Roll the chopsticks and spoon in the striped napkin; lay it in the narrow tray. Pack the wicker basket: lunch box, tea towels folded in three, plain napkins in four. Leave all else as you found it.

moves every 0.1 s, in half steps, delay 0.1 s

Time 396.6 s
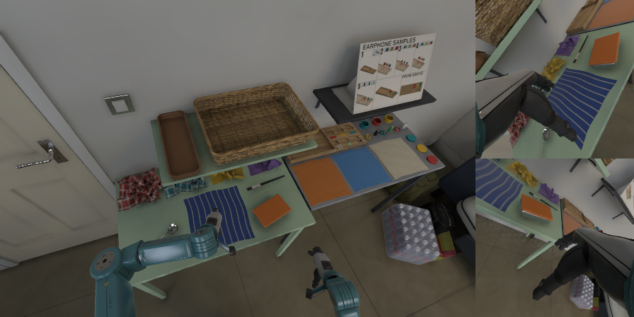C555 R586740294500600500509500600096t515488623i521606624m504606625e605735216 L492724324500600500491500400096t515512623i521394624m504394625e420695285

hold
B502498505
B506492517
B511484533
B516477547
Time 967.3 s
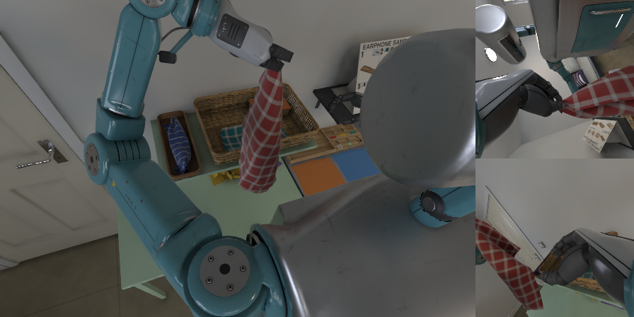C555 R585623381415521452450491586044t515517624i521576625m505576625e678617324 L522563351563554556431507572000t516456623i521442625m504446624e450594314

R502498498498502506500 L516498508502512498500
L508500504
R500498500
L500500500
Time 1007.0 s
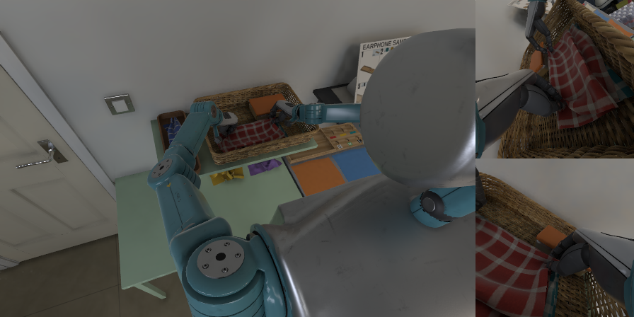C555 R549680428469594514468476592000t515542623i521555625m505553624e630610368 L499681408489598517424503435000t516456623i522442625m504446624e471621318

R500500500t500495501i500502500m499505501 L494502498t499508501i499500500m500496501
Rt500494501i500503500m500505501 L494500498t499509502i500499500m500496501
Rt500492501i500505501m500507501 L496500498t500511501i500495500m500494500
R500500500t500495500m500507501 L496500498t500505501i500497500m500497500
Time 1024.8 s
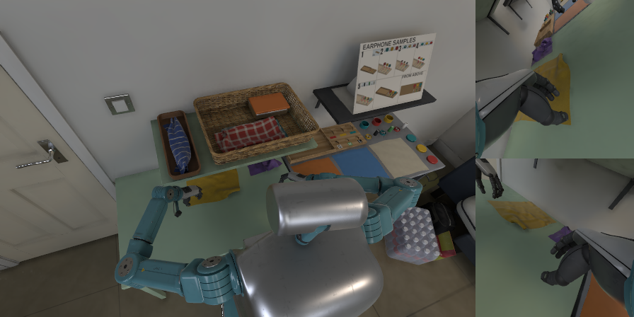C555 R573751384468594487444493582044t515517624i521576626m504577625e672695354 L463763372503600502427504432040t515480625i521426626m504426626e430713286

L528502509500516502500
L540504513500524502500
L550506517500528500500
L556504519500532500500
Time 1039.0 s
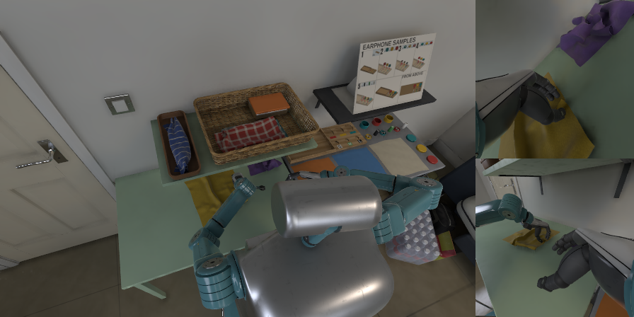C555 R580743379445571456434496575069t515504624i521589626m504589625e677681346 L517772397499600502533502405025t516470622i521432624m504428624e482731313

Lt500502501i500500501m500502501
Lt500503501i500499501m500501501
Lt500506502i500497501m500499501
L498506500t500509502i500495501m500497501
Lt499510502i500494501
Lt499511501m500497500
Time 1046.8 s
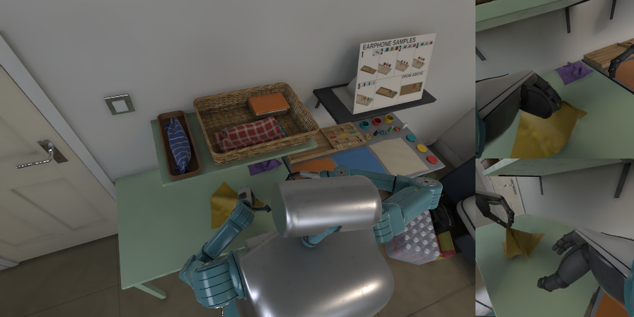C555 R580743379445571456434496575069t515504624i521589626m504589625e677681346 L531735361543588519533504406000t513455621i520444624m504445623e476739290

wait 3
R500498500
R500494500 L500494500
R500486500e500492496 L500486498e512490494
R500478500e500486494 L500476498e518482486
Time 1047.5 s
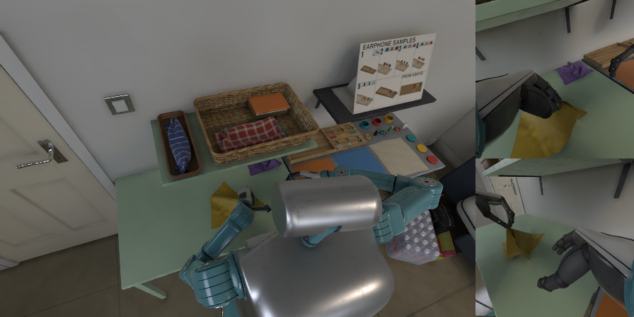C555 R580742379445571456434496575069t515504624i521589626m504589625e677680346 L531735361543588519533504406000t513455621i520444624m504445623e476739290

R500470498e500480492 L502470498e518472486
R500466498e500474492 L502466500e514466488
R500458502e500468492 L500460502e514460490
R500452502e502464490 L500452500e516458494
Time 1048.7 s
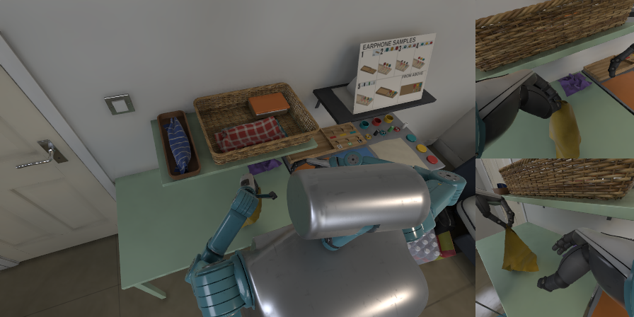C555 R580715379445571456434496575069t515504624i521589626m504589625e677661341 L531708361543588519533504406000t513455621i520444624m504445623e484715286

R500456500e500464494 L500456500e506456494
R500456500e500464494 L500458500e506456494
R500456500e500464494 L500456500e506458494
R500458500e500466494 L500458500e506458494
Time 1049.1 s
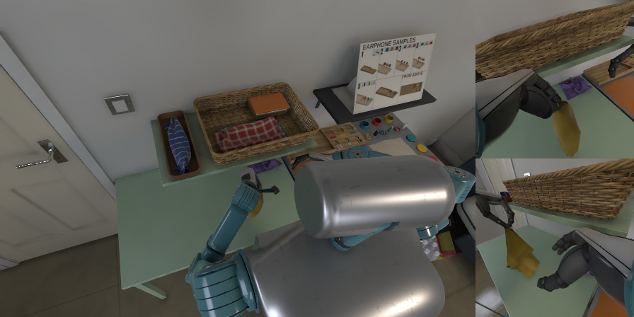C555 R580706379445571456434496575069t515504624i521589626m504589625e677653340 L531699361543588519533504406000t513455621i520444624m504445623e485706284

R500460500e498466496 L500460500e504458494
R500458500e500464496 L500458500e506458496
R500458500e500464496 L500458500e506458496
R500460500e498466496 L500460500e504458494
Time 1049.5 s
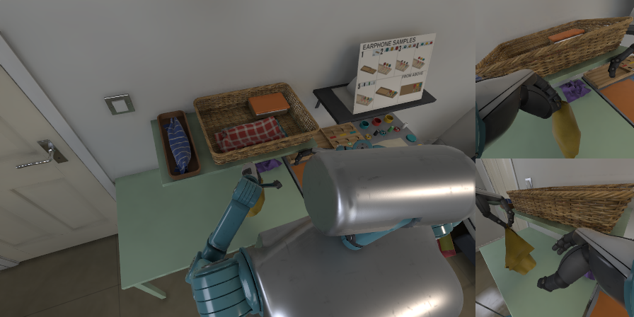C555 R580697379445571456434496575069t515504624i521589626m504589625e677646339 L531690361543588519533504406000t513455621i520444624m504445623e487697283

R500458500e498464496 L500458500e506458496
R500458500e498464496 L500458500e506458496
R500458500e498464496 L500458500e506458496
R500458500e498464496 L500456500e506458498
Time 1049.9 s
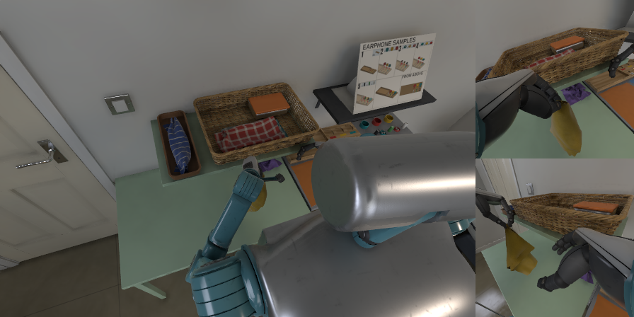C555 R580688379445571456434496575069t515504624i521589626m504589625e677638338 L531681361543588519533504406000t513455621i520444624m504445623e488688283

R500460502e498464496 L500460500e506458496
R500458500e498464496 L500458500e506458496
R500458500e500464496 L500458500e506458496
R500460500e498464496 L500460500e506458496
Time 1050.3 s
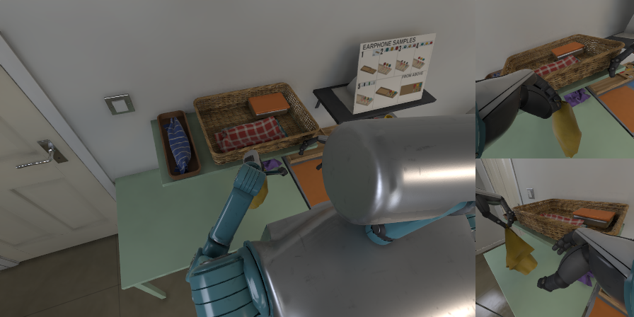C555 R580679379445571456434496575069t515504624i521589626m504589625e676631337 L531672361543588519533504406000t513455621i520444624m504445623e489679282

R500458500e498464496 L500458500e506458498
R500458500e500464496 L500458500e506458498
R500458500e500464496 L500458500e506460498
R500460500e498466496 L500460500e508460496
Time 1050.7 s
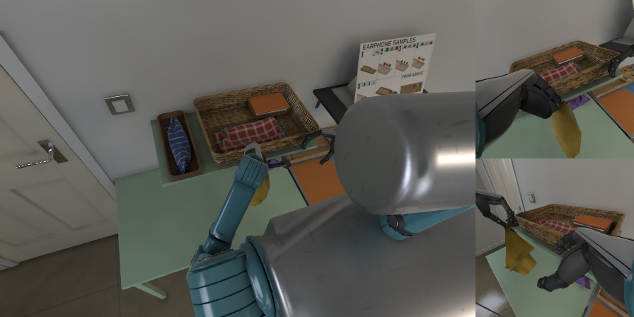C555 R580671379445571456434496575069t515504624i521589626m504589625e676623336 L531663361543588519533504406000t513455621i520444624m504445623e490670281

R500460500e498466496 L500460500e508460496
R500464500e498468496 L500462500e508460494
R500468500e496472496 L500468500e508462490
R500476500e496480494 L500476500e508468490
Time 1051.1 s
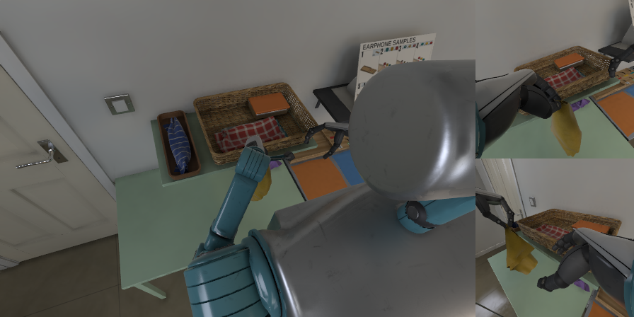C555 R580662379445571456434496575069t515504624i521589626m504589625e676616336 L531654361543588519533504406000t513455621i520444624m504445623e492661280

R500484500e498490496 L500484500e508480494
R500492500e498498496 Le508492498
hold
hold
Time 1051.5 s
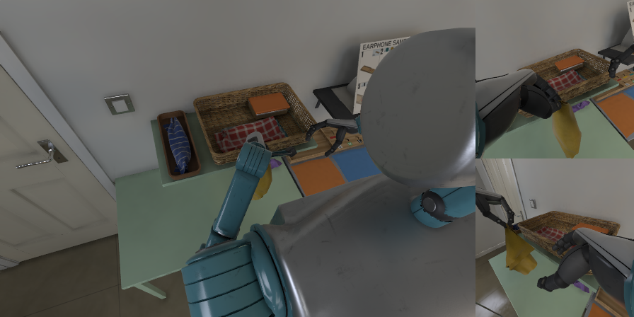C555 R580659379445571456434496575069t515504624i521589626m504589625e675613335 L531651361543588519533504406000t513455621i520444624m504445623e494657278

hold
hold
L500498500
hold
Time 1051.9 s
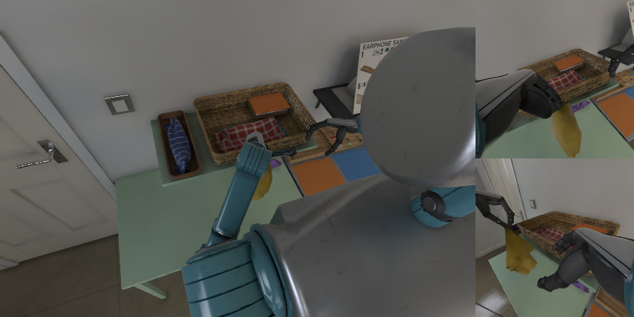C555 R580658379445571456434496575069t515504624i521589626m504589625e675613335 L531651361543588519533504406000t513455621i520444624m504445623e494657278

hold
hold
hold
hold
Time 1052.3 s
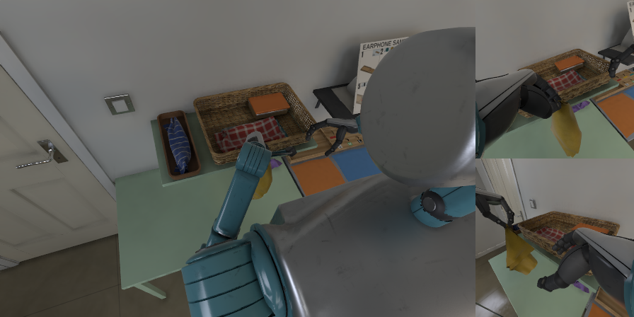C555 R580658379445571456434496575069t515504624i521589626m504589625e675613335 L531651361543588519533504406000t513455621i520444624m504445623e494657278

hold
hold
hold
hold
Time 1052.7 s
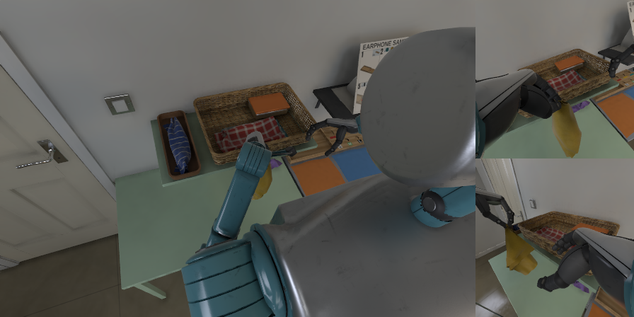C555 R580658379445571456434496575069t515504624i521589626m504589625e675613335 L531651361543588519533504406000t513455621i520444624m504445623e494657278

hold
hold
hold
hold
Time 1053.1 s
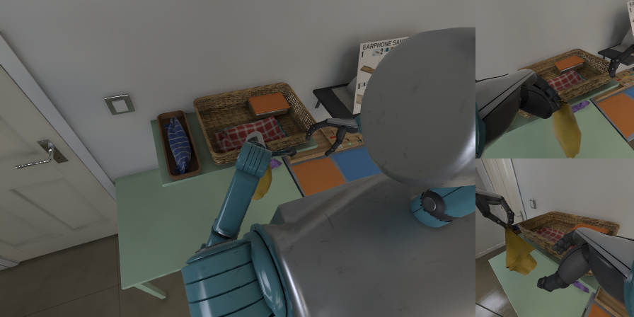C555 R580658379445571456434496575069t515504624i521589626m504589625e675613335 L531651361543588519533504406000t513455621i520444624m504445623e494657278

hold
hold
hold
hold
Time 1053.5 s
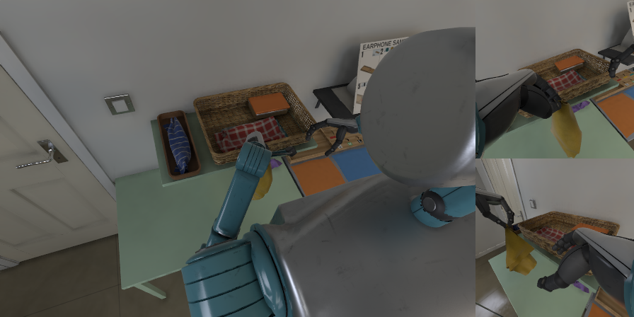C555 R580658379445571456434496575069t515504624i521589626m504589625e675613335 L531651361543588519533504406000t513455621i520444624m504445623e494657278

R498500498498500502500t500501500 L500496500500504500500
R496500496496500504500i500499500m500499500 L500492498500510500500e478494511
R494500496494500506500 L500490496500512500500e466492515
R492502496492500508500t500502500i500498500m500498500 L500488496500514500500e462490515
R490502494490500508500t500505500m500499500 L500486496500518500500e456486517
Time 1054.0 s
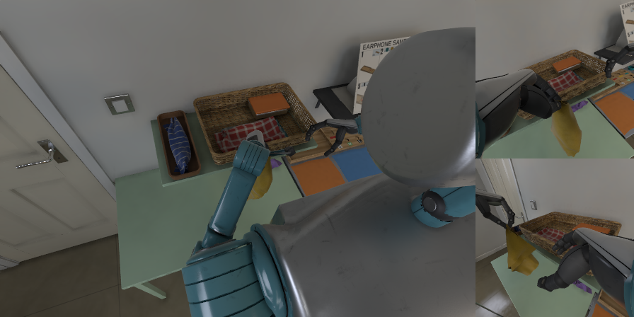C555 R579658378443568454434496575068t515505624i521588626m504589625e675614334 L531649361544588516528504404000t513455621i520444624m504445623e490656280

R490500492490500510500t500502500m500498500 L502484494500520500500e452482519
R490500492490502510500m500499500 L502484494500520500500e460484519
R488500492488502512500i500499500m500498500 L502482494500522498500
R488500492488500512500m500499500 L500480494500524498500
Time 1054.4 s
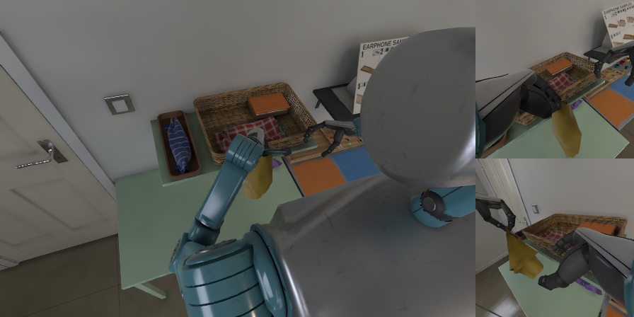C555 R577658377439561450435497576064t515508624i521587626m504587625e673617334 L532646359546588510514504401000t513455621i520444624m504445623e481652284

R488502490488500514500t500501500i500498500m500499500 L502480494498526500500
R486502490486502514500m500499500 L502480494500526500500
R486502490486502514500 L502480492500526500500
R486502488486500514500t500505500i500499500m500498500 L502478492500528500500
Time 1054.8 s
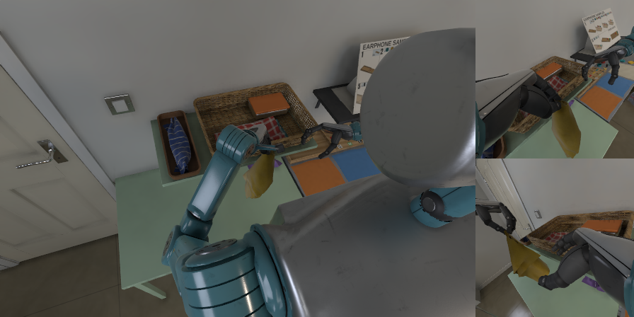C555 R574658375433549445436497577062t515508624i521585626m504586625e671622332 L532642358547588501496504400000t513455621i520444624m504445623e477650288

R486502490486500514500t500502500i500499500 L502478492500528500500
R484502490486500514500t500504500i500498500 L502480494500528500500
R484502490486502514500t499500500m500499500 L502478494500528500500
R486502488486502514500 L504478492498526500500
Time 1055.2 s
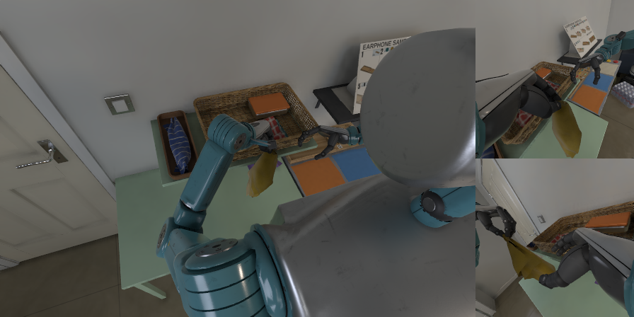C555 R571658372428536441436498577058t515511624i521584626m504584625e668628330 L532638356546588492476504403000t513455621i520444624m504445623e474646292

R486502488488502514500t500500501 L504480492498526500500
R486502490488500514500t501500500i500499500m500499500 L504480494500526498500
R486500492488500512500t500501500i500498500m500498500 L502480494500524498500
R488500492488502512500t500504500 L502482494500522500500
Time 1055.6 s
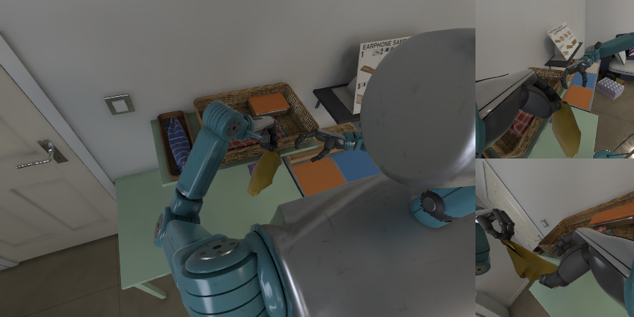C555 R567658370424523439437499578057t515511625i521583626m504583626e665633328 L533633354544588483457504410000t513455621i519444624m504445623e472642297

R488502490490502510500t500501500m500498500 L502484494500522500500
R490502490490500510500t500503500i500498500 L502486494500520500500
R490502492490500510500t500499500i500500499 L502486496500518500500
R492502494492502508500t500499500i500499500m500499500 L502488496500514500500
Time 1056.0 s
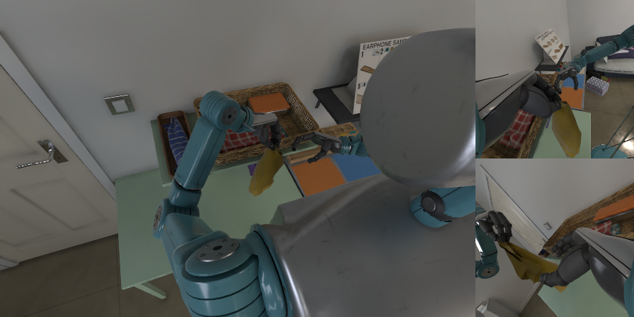C555 R565657368422512438438500578052t515514625i521581626m504581626e662637326 L533630352541588476443504418000t513455621i519445624m504445623e471639301

R492500496494500506500t500501500 L502490496500512500500
R494500496496500504500t500505499i500497500m500498499 L502492498500510500500
R496500496498500504500t500500499i500499500m500499500 L502494500500508500500
Rt500499500
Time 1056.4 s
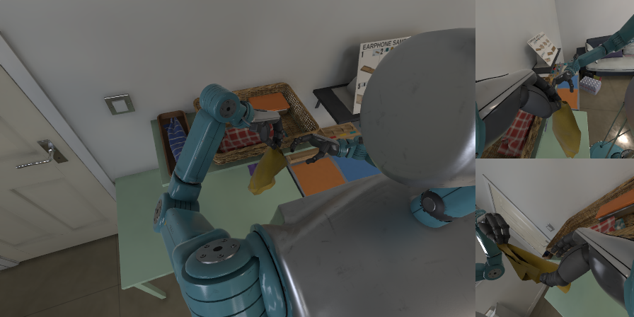C555 R563657367422505438438500578050t515515624i521580625m504580625e660639325 L533627351538588472436504423000t513455621i519445624m504445623e471637304

L500500498
hold
hold
hold
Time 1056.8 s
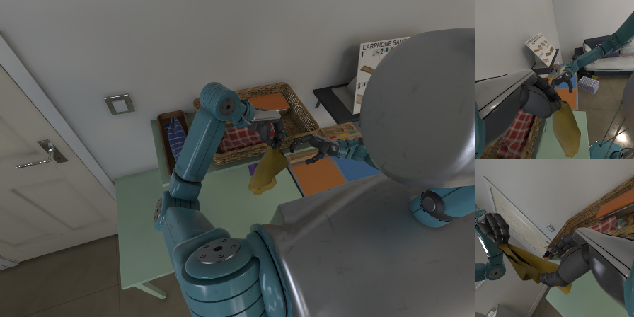C555 R563657367422504438438500578050t515514624i521579625m504580626e659640324 L534627351538588472435504424000t513455621i519445624m504445623e472637304

hold
hold
hold
hold
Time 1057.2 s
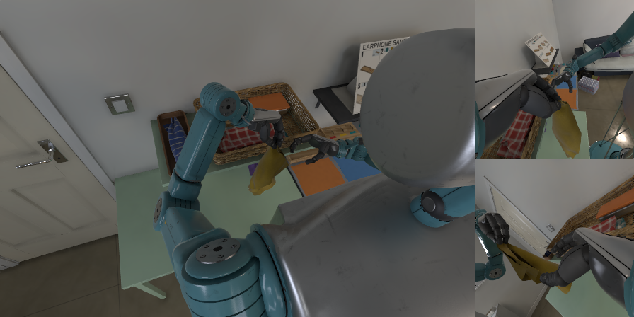C555 R563657367422504438438500578050t515514624i521579625m504580626e660640324 L534627351538588472435504424000t513455621i519445624m504445623e472637304

hold
hold
hold
hold
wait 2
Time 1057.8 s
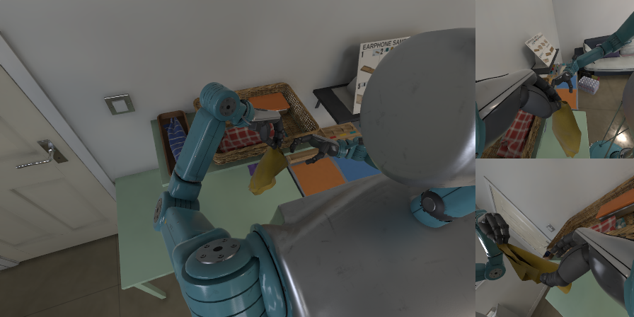C555 R563657367422504438438500578050t515514624i521579625m504580626e660640324 L534627351538588472435504424000t513455621i519445624m504445623e472637304

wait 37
R494502496498502500500t500502500i500499500m500499500
R490502490t500506500i500496500m500498500
R484502484500502500500t500501500i500499500m500499500
R482502482500504500500t500506499i500496499m500497499
R480504482500506500500t500501500i500499500m500497500
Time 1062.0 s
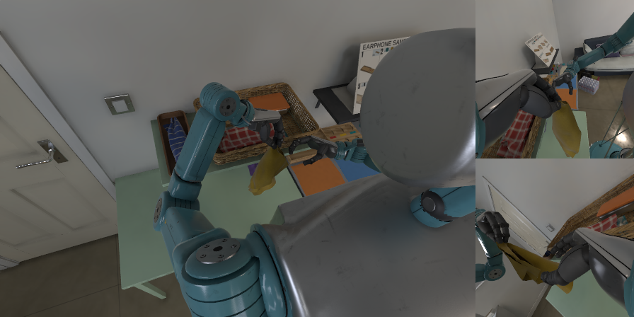C555 R561658365421503439439500579045t515517624i521577625m504578626e659640323 L534627351538588472435504424000t513455621i519445624m504445623e472637304

R478504481t500503500i500498500m500499500e498504492
R478504481500504500500t500500501m500499500e498504494
R480502482t500502500i500498500m500499500
R482502484500504500500t500508499i500495499m500496499
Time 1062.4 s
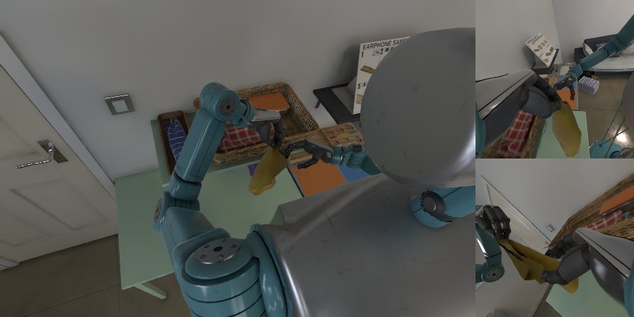C555 R556658361419503442442500581041t515520624i521575625m504576625e659641321 L534627351538588472435504424000t513455621i519445624m504445623e472637304

R482500486t500503500i500497500m500496500
R482500486500504500500t500503500m500499500
R482500486t500499501m500499501
R482502486500502500500t500501500
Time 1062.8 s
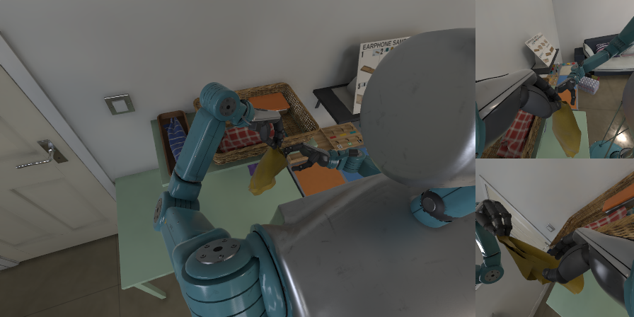C555 R552659358417503444444500583033t515524624i521572625m504572625e658643319 L534627351538588472435504424000t513455621i519445624m504445623e472637304

R486502488500502500500t500506499i500496500m500497500
R490500492t500502500i500497500m500496500
R492500494t500505499m500498499
Rt500498500m500498500
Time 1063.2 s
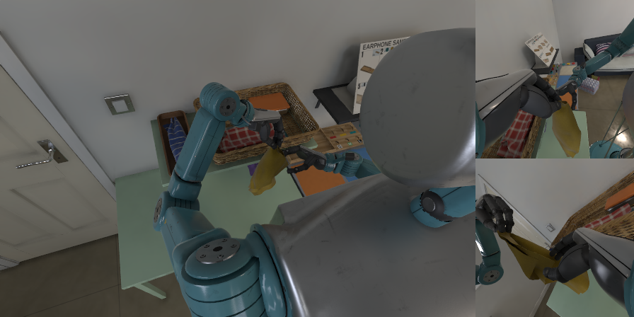C555 R549659356417503445445500583027t515527624i521569625m504570625e657644318 L534627351538588472435504424000t513455621i519445624m504445623e472637304

R500500500500502500500
Rt500500501i500498500m500498500
Rt500501500i500499500m500500499
Rt500507499i500496499m500498499
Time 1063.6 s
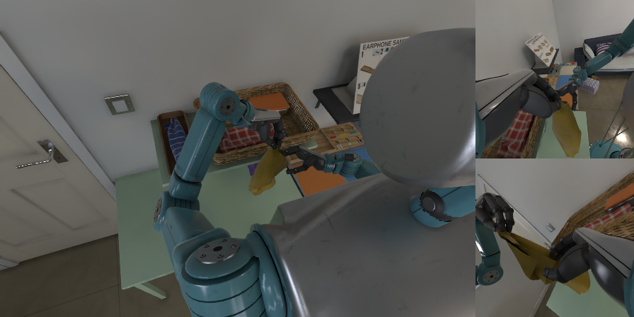C555 R548659355416503446445500584027t515526624i521568625m504568625e657644318 L534627351538588472435504424000t513455621i519445624m504445623e472637304

Rt500501500i500499500m500500501
Rt500505499i500497499m500498500
Rt500498501i500500501m500499501
Rt500501500i500499500m500499500
Rt500505499i500497500m500498500
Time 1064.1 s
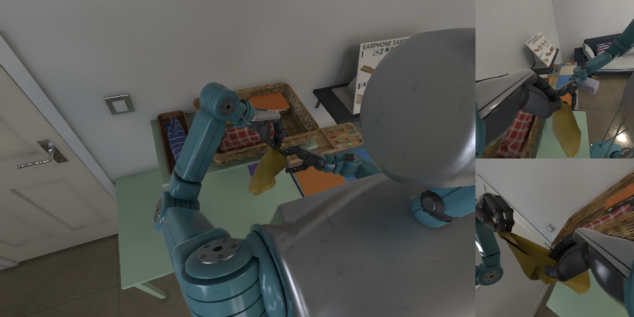C555 R549659355416503445445500584021t515530624i521565625m504566625e657644318 L534627351538588472435504424000t513455621i519445624m504445623e472637304

Rt500501500i500497500m500496500
Rt500503499i500498499m500498499
Rt500498501i500500501m500498500
Rt500502500i500498500
Rt500499501i500500501
Ri500499500
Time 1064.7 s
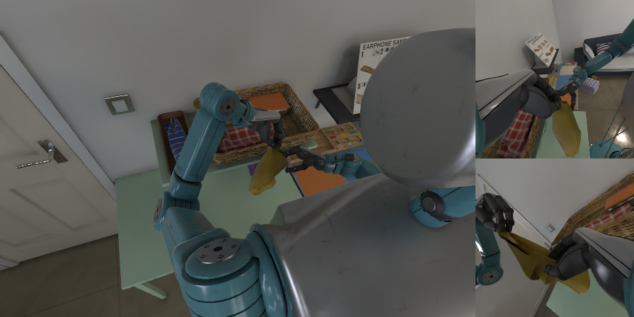C555 R549659355416503445445500584014t515533624i521562625m504563625e657644318 L534627351538588472435504424000t513455621i519445624m504445623e472637304

Rt500504499i500496499m500498499
Rt500501500i500498500m500498500
Rt500503500i500498500m500499500
Rt500506498i500496499m500498499
Rt500502500i500497500m500496500
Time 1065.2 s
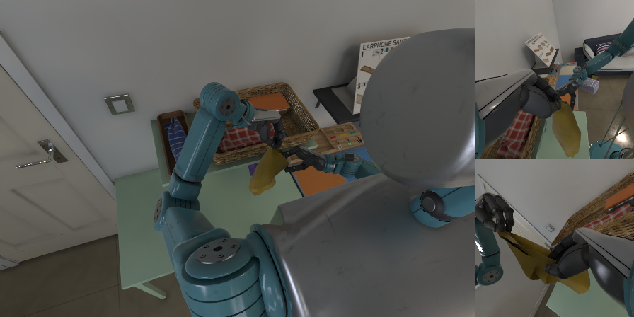C555 R549659355416503445445500584010t515535624i521559625m504561625e657644318 L534627351538588472435504424000t513455621i519445624m504445623e472637304

Rt500502499i500498499m500499500
Rt500497502i500500501m500500501
Rt500499500i500499500m499500500
Rt500505498i500496499m500498499
Rt500501500i500499500m500499500
Rt500504499i500498499m500499499
